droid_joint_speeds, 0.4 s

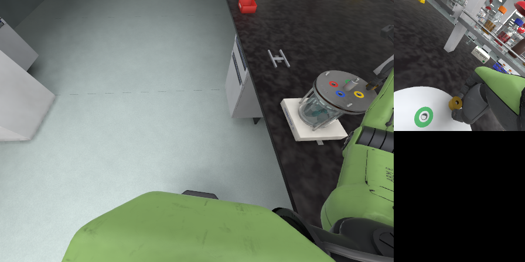R joints 55 40 68 -97 37, 589 -564 1036, 0 -1 -100, 42 -91 1, 13, tips 13 26 124, 15 65 125, 7 45 63, -11 43 56. Torso joints 669. Base. Camera 115 8 1407, 48 6 -87, 13 -99 0

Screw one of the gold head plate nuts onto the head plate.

[-0.21, 0.04, 0.26, 0.21, -0.01, 0.67, 0.004, -0.031, 0.000, 0.000, 0.033, 0.000, 0.000, -0.005, 0.017, 0.003, -0.008, 0.015, 0.000, 0.000, 0.000, 0.000]
